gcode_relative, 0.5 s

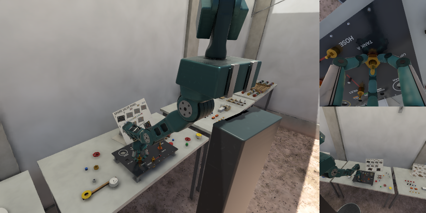R 507 -6 85, 1 -1 -100, 76 65 0, 25, tips 0 -21 151, 18 11 152, -17 10 152. Base. Camera -294 442 899, 73 -55 -42, -59 -81 4

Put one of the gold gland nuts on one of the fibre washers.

G91 G1 X-0.4 Y0.2 Z-0.6 A0.2 B0.0 C28.2 S31.3
M100 (thumb) 0.0 -9.9 3.2
M100 (index) 13.2 8.5 5.1
M100 (middle) -12.8 8.8 5.3
